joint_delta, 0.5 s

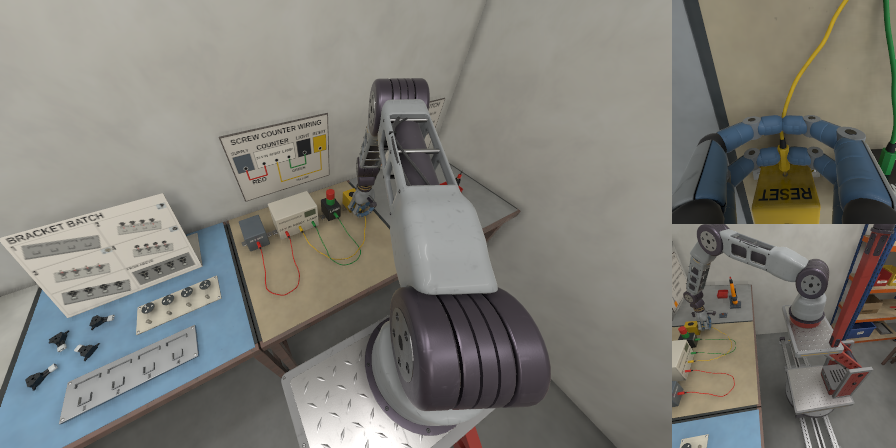R joints 25 72 77 0 32 -114, 772 -273 30, -1 0 -100, 1 100 0, 0, tips 19 -7 130, 18 5 130, -18 10 129, -18 -12 129. Torso joints 555. Base. Head -27 49. Camera 188 155 772, 59 -30 -75, -45 -89 0

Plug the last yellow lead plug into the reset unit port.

R494511465500523506500t500518486i500474477m500475482r500526482 B500500500
